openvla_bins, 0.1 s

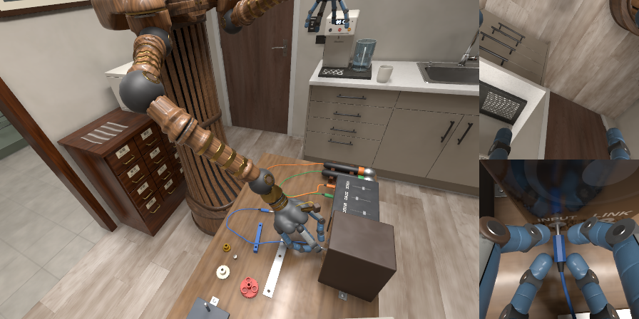R 246 279 729, 64 75 20, -77 64 7, 33, tips 0 -27 179, 27 0 179, 1 25 179, -25 0 179. L 469 -733 1180, 10 77 63, -63 54 -56, 195, tips 0 110 179, 110 0 179, 0 -110 179, -110 0 179. Base. Camera 754, -10 -77 -63

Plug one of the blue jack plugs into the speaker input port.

125 128 129 127 125 124 42 128 128 128 128 128 128 128 128 128 128 128 128 128 128 128 128 128 128 255 128 128 128 128 128 128 128 128 128 128 128 128 128 128 128
